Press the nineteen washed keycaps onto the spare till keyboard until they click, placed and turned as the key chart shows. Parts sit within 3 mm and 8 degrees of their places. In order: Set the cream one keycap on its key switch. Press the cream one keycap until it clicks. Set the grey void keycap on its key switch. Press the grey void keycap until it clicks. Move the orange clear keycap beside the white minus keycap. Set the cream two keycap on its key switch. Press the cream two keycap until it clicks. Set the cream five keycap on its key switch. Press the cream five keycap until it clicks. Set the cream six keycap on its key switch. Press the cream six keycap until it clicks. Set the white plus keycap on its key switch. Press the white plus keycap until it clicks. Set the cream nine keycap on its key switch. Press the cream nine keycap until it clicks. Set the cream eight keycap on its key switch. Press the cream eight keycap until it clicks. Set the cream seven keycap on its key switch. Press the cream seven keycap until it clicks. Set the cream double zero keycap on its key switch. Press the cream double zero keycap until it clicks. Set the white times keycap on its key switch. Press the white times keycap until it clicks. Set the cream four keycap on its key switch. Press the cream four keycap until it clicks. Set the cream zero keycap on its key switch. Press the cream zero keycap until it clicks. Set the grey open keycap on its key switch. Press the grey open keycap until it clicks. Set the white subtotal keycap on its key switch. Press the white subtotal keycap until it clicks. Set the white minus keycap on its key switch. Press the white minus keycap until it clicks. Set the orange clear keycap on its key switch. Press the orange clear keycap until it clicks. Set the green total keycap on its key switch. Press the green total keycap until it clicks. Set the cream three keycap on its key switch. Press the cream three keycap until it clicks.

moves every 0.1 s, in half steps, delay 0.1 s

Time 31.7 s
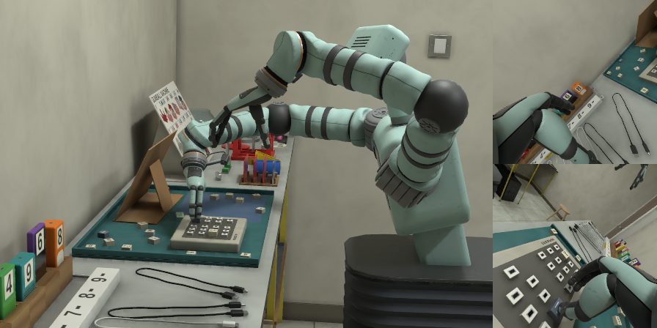C513 R474645728500599490499490401028t512519605i518560606m504560606e525597804 L500581632500600500600500492081t513510603i518411604m503410605e585555592

hold
Ri499500499
R502514501t502498500i499502499m500502499
R502492501t501496501i500503500m500503500e500492500
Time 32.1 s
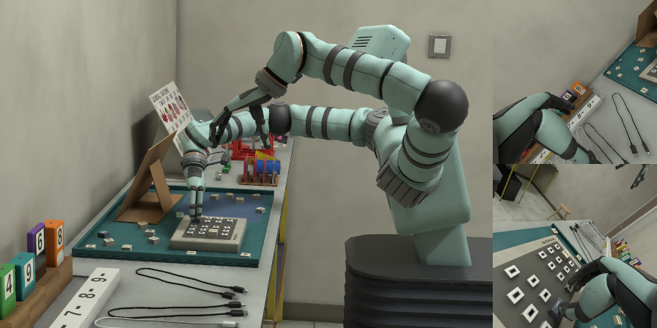C513 R474645728500600490499490400028t512519604i518560606m504560606e525597804 L500581632500600500600500492081t513510603i518411604m503410605e585555592

R503462499t502495501i500503500
R503424499t501496500
R506402502t500499500
R506394502e502466497
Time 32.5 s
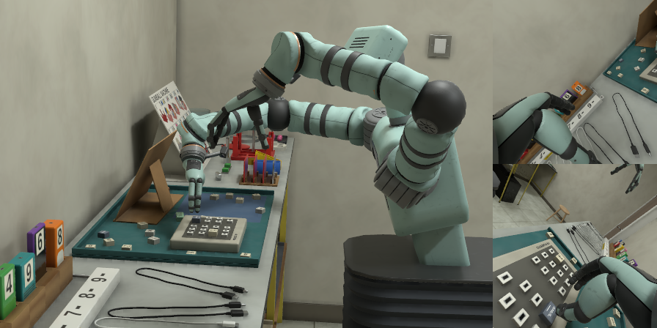C513 R474637728500599490500490401035t514515605i518563605m504562605e526592804 L499582632500600500600500492081t513510603i518411604m503410605e585555592

R502396504t499501500e497472489
R496400514500506500500e500474493
R491400532501514498500e506472502
R486410564500526496500e516474520
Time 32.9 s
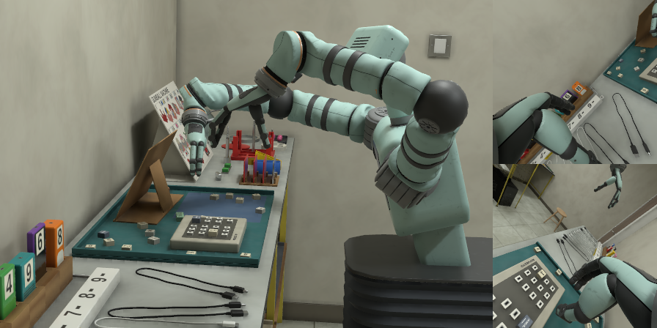C513 R474615729500599490498490401035t513515605i518563605m504562605e526584804 L500581632500600500600500492081t513510603i518411604m503410605e585555592

R477426597502540494500
R470456616503548492500
R467484623503552492500
R467498623500552493500
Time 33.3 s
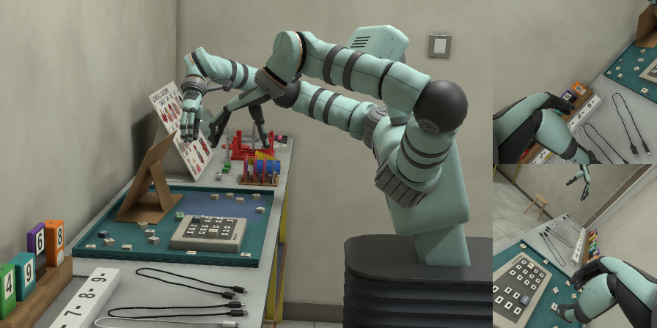C513 R469600747502600490470491405035t513515605i518563605m504562605e532578811 L500581632500600500600500492081t513510603i518411604m503410605e585555592

R466498625500554493500
R467498623500554493500e525490528
R467498623500552493500e523490519
R467498623500552493500
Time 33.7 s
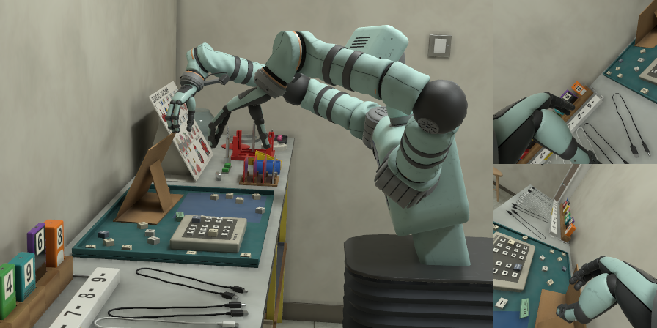C513 R461600775504599489435494425035t513515605i518563605m504562605e540577820 L500581632500600500600500492081t513510603i518411604m503410605e585555592

R467498623497552493500
R467500623497552493500
R467508623497554493500
R467532621496552495500
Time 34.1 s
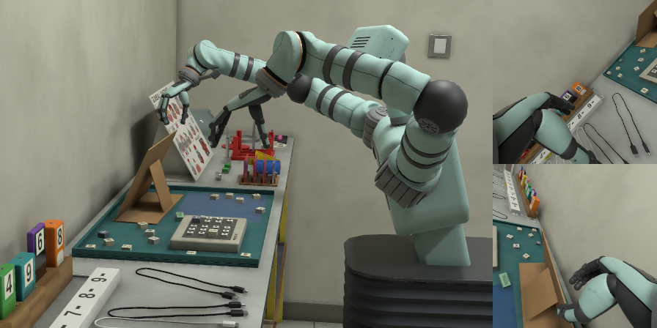C513 R452600805505599484408498460035t513515605i518563605m504562605e541577822 L500581632500600500600500492081t513510603i518411604m503410605e585555592

R470556616497550498500
R476576591498540499500
R484586563498528499500
R491590532500516500500
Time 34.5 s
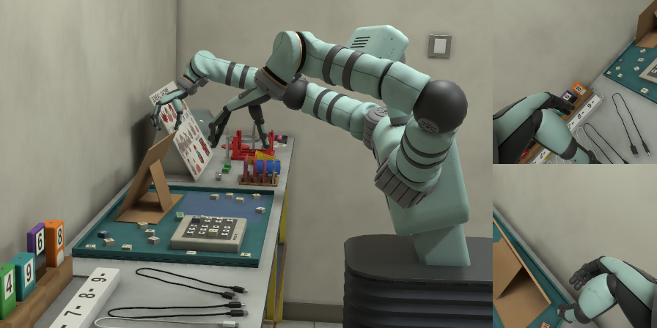C513 R447611826501598479400499490035t513516605i518563605m504562605e538582820 L500581632500600500600500492081t513510603i518411604m503410605e585555592

R498590511e499538509
R503588499
R504586498
R504586498
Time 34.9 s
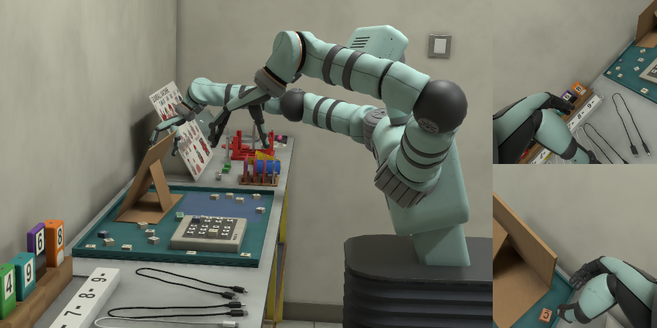C513 R445631831500598479400500498035t513516605i518563605m504562605e539590822 L500581632500600500600500492081t513510603i518411604m503410605e585555592

R504582498500500500500
R503560499
R503532499
R504512498
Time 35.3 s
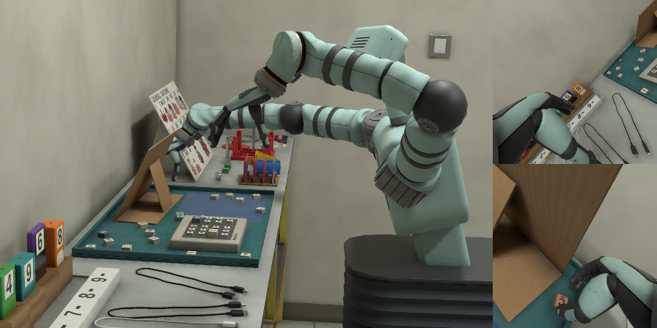C513 R445649831500598479400500498035t513516605i518563605m504562605e538599823 L500581632500600500600500492081t513510603i518411604m503410605e585555592

hold
hold
R504496498
hold
hold
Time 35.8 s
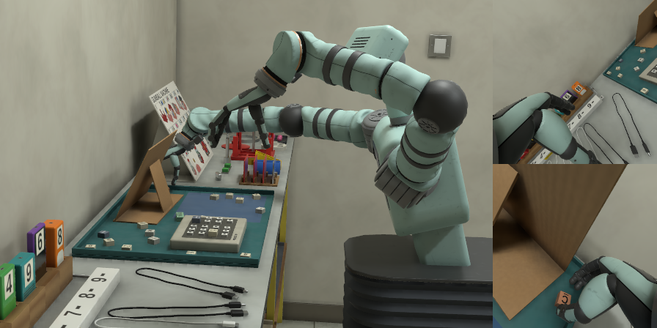C513 R445651831500598479400500498035t513516605i518563605m504562605e538600822 L500581632500600500600500492081t513510603i518411604m503410605e585555592

R504504498
R507510497
R507514497
R504512498
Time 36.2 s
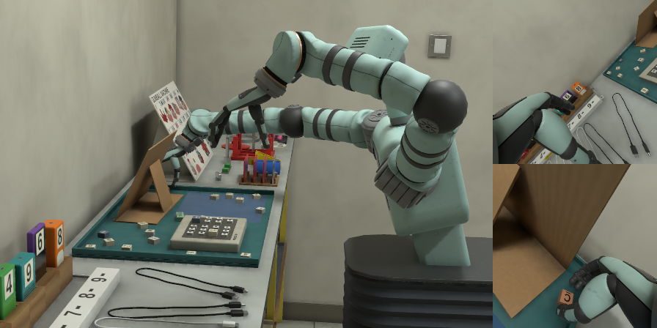C513 R445653831500598479400500498035t513516605i518563605m504562605e538601823 L500581632500600500600500492081t513510603i518411604m503410605e585555592

hold
R503498499
hold
hold
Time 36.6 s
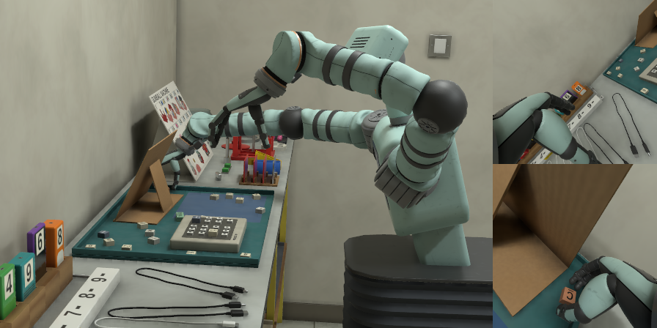C513 R445654831500598479400500497035t513516605i518563605m504562605e538602822 L500581632500600500600500492081t513510603i518411604m503410605e585555592

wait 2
R504496498
R505496496
hold
R504496498
hold
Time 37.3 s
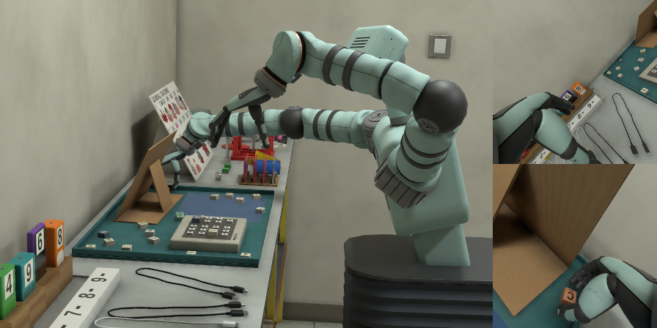C513 R445654830500598479400500498035t513516605i518563605m504562605e539602823 L500581632500600500600500492081t513510603i518411604m503410605e585555592

hold
Rt500506500i500495500m500494500
R504498498500498500500t500511500i500489500m500489500
Rt500504500i500498500m500499500
Rt500508498i500495499m500497499
Rt500503500i500496500m500496500
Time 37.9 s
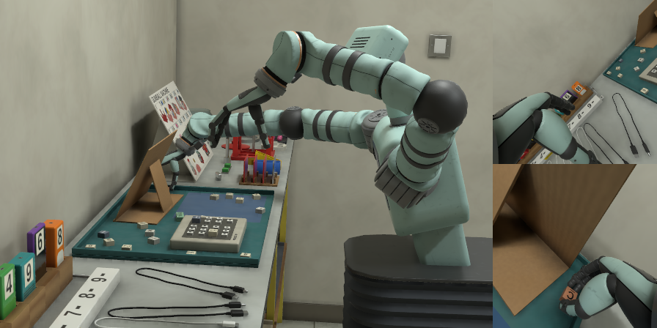C513 R445654830501598479400500497022t513523605i518557605m504557606e538602822 L500581632500600500600500492081t513510603i518411604m503410605e585555592

Rt500503500i500496500
Rt500498500i500501500m499500500
Rt500504499i500500499m500501499
Rt501508498i500497499m500500499
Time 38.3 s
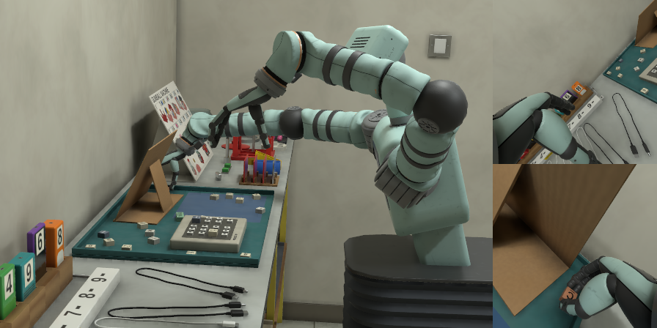C513 R445654830501598479400500497019t513523604i518555605m503554606e538602822 L500581632500600500600500492081t513510603i518411604m503410605e585555592

Rt501509497i500494498m500498498
R503494499m500497499
R503480499t500508498i500493498m500495498
R504460498m500496499
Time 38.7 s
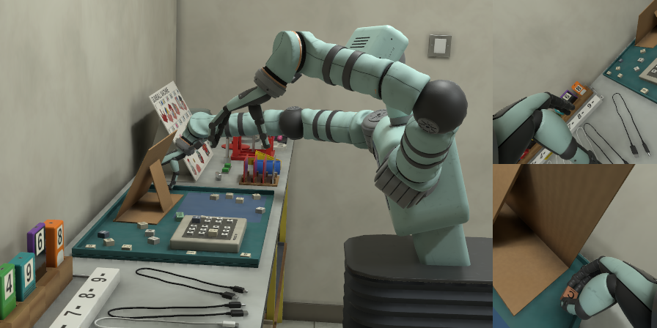C513 R445653830501598479400500497016t513526603i518554605m503555605e538602822 L500581632500600500600500492081t513510603i518411604m503410605e585555592

R504432498
R506410499t501509498i499495499e498452499
R506398499
R504396498
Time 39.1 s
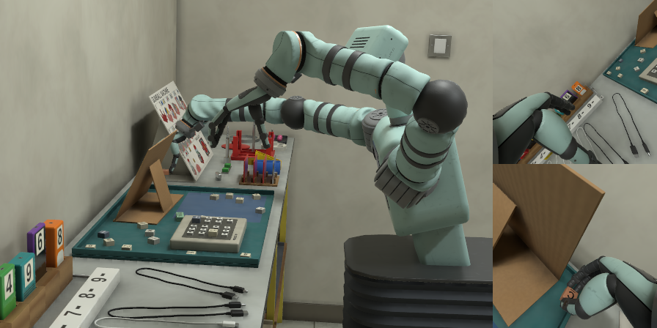C513 R445638830501598479400500497016t513525604i518554605m503554605e539595824 L500581632500600500600500492081t513510603i518411604m503410605e585555592

R504396498
R507398493
R518398476500502500500
R532398456
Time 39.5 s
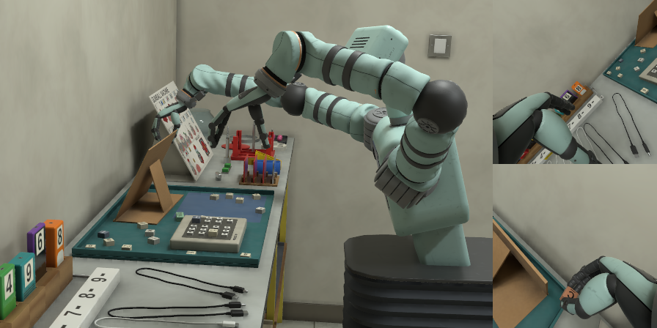C513 R446616829501598479400500497016t513526604i517554605m503554605e539585822 L500581632500600500600500492081t513510603i518411604m503410605e585555592

R550412432500502500500e552446530 Le496500500
R563434412500504500500
R566464402498504499500
R566488402498504499500
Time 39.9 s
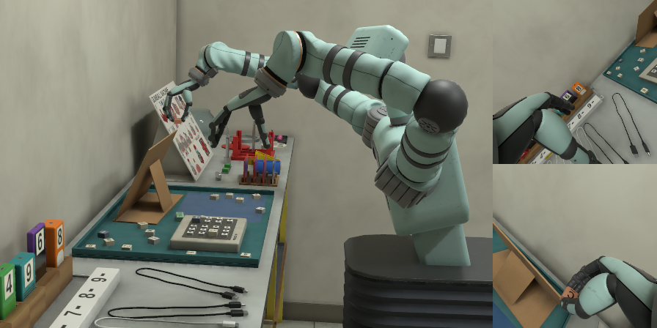C513 R457600813499598480400499500016t513526604i517554605m503554605e551573828 L500581632500600500600500492081t513510603i518411604m503410605e585555592

R566498402498504499500
R567498401498504499500
R567498401498504499500
R567500401498504499500
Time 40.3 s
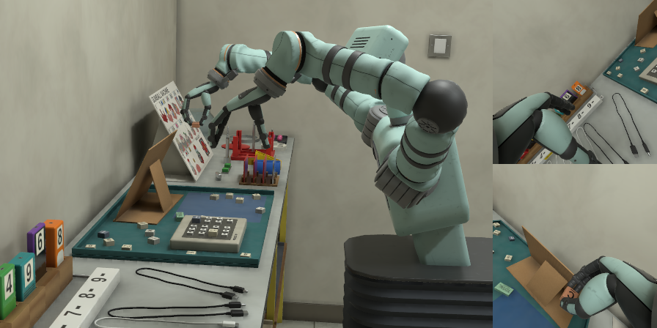C513 R473599789498598480400499504016t513526604i517554605m503554605e561569833 L500581632500600500600500492081t513510603i518411604m503410605e585555592

R567508401e503480492
R565522401499502497500
R562550405499504497500
R559574414498504499500
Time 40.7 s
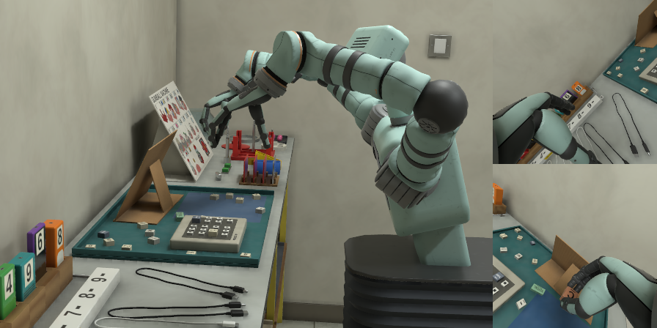C513 R485603771498598480400499507016t513526604i517554605m503554605e562566832 L500581632500600500600500492081t513510603i518411604m503410605e585555592

R544586438
R528588463
R515588484498500499500
R505588496
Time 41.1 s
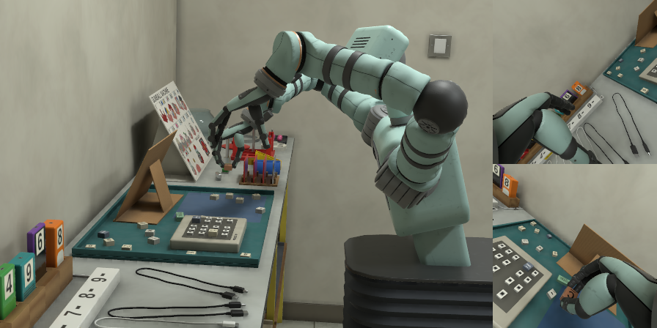C513 R493622759498598480400500508016t513526604i517554605m503554605e556568830 L500581632500600500600500492081t513510603i518411604m503410605e585555592

R502588501
R502588501
R502586501e474540493
R503580499
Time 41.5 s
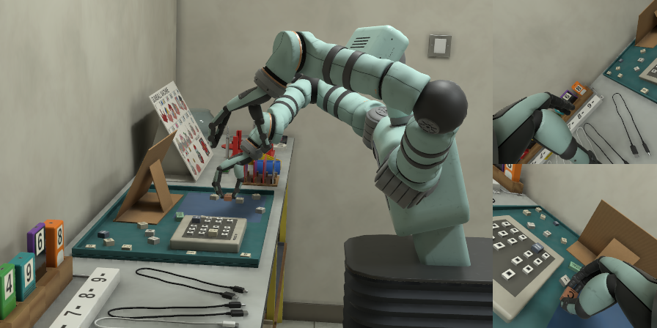C513 R493643758498598479400500508016t513526604i517554605m503554605e551577830 L500581632500600500600500492081t513510603i518411604m503410605e585555592

R504558500
R503532502t500509497i500494498m500498500
R502512501
hold
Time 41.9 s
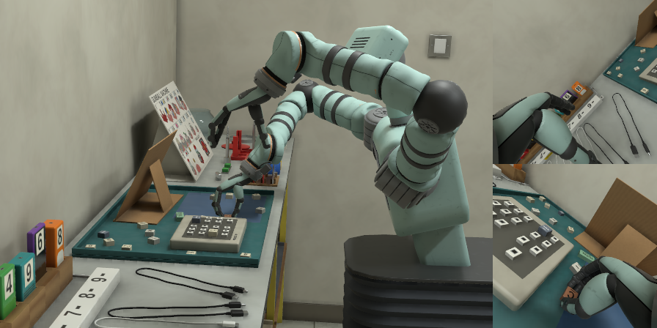C513 R493654759498598479400500508016t513526604i517554605m503555605e547584829 L500581632500600500600500492081t513510603i518411604m503410605e585555592

hold
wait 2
R501498503
hold
hold
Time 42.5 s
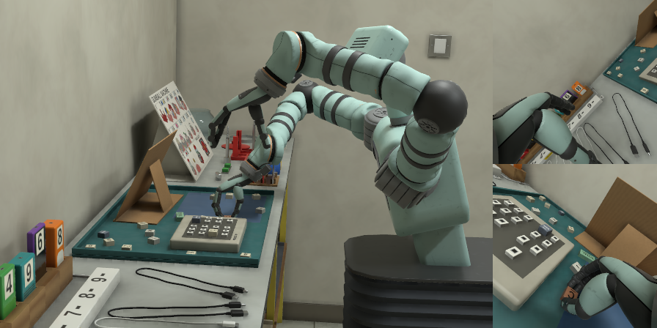C513 R493654759498598479400500508016t512526604i517554605m503555606e547584829 L500581632500600500600500492081t513510603i518411604m503410605e585555592

hold
Rt500504499i500497499m500498499
Rt500501500i500499500m500499500
R502498501t500499500i500501500m500501500
Rt500499500i500502500m500502500
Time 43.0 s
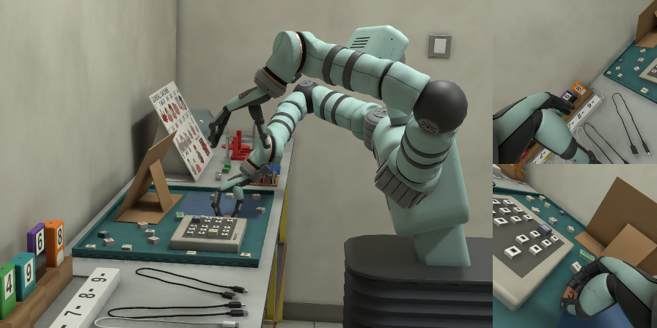C513 R493654759498598479400500508017t512525604i517555605m503555606e547584829 L500581632500600500600500492081t513510603i518411604m503410605e585555592

Rt500498500i500503500m500503500
Rt500497500i500503500m500503500
Rt500492500i500507500m500508500
hold
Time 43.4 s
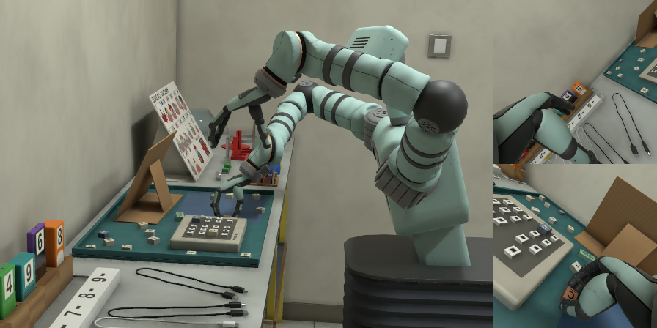C513 R493654759498598479400500508023t512522604i518558605m503558606e547585829 L500581632500600500600500492081t513510603i518411604m503410605e585555592

Rt501494500
hold
Rm500500499
hold
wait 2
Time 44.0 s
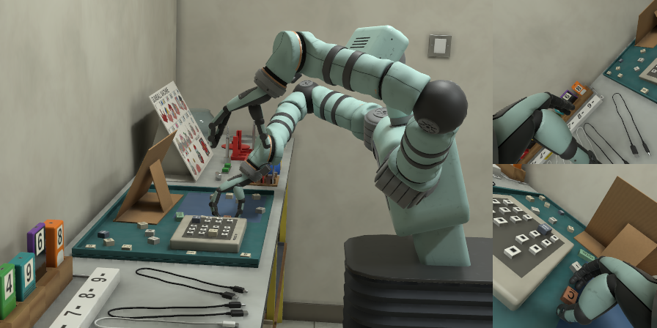C513 R493654759498598479400500508036t513515604i518563605m503564605e547585829 L500581632500600500600500492081t513510603i518411604m503410605e585555592

R502492501
R502482501
R503478499
R503480499
R502484501
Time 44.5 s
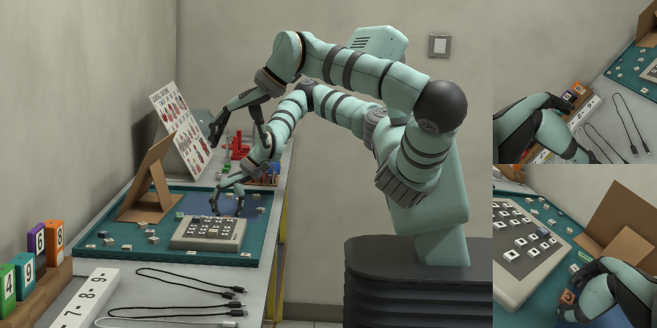C513 R493652759498598479400500508036t513515604i518563605m503564605e548583829 L500581632500600500600500492081t513510603i518411604m503410605e585555592

hold
hold
hold
R501480498t500494500i500506500m500506500
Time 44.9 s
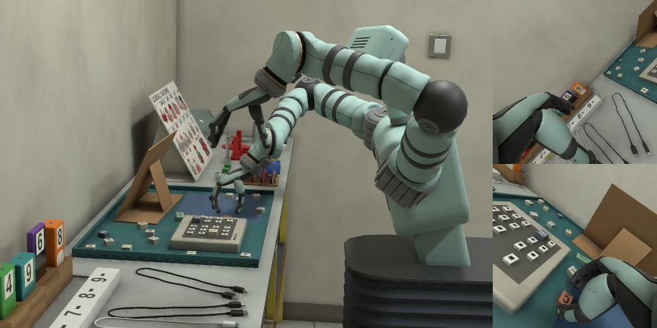C513 R493650759498598479400500508036t513515604i518563605m503564605e548582829 L500581632500600500600500492081t513510603i518411604m503410605e585555592

R503460499t500493500i500507500m500507500
R503432499506500499500
R501410498510500499500
R501400498515500498500
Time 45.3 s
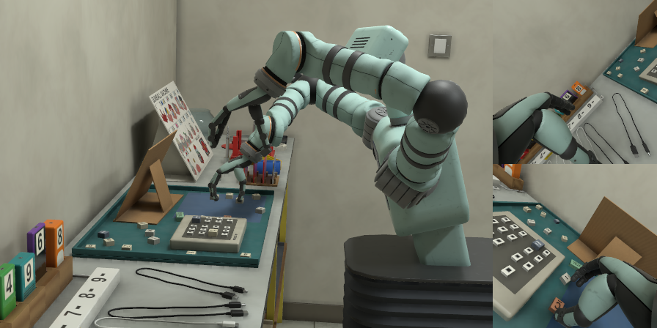C513 R493640759499598482400500508048t513509604i518570605m503570605e550578829 L500581632500600500600500492081t513510603i518411604m503410605e585555592

R501398498520500498500e503438476
R502396497520500498500
R502400497517500499500
R504420498513500499500
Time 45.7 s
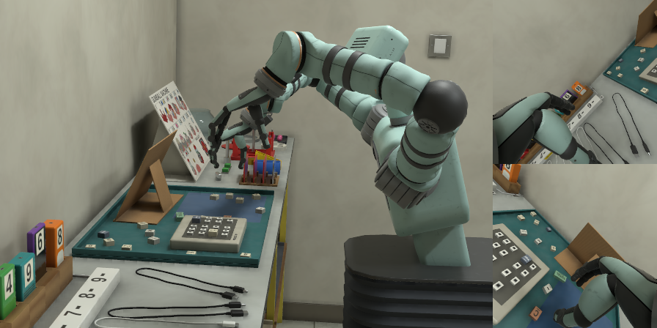C513 R492618759500600495400500509049t513509604i518570605m503571605e552565825 L500581632500600500600500492081t513510603i518411604m503410605e585555592

R503442499
R502468501503500499500
hold
hold
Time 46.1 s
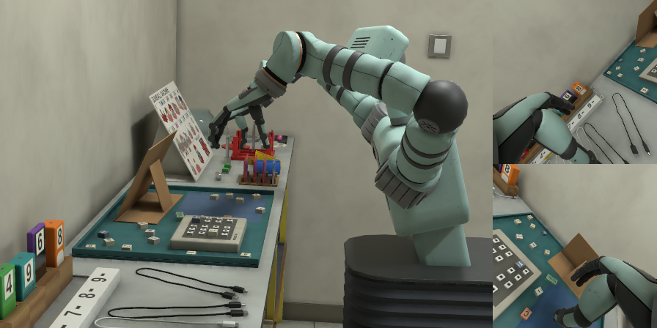C513 R493608758500600500400500508049t513509604i518570605m503571605e553559822 L500581632500600500600500492081t513510603i518411604m503410605e585555592

hold
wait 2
B501504500
B502514500
B504528500
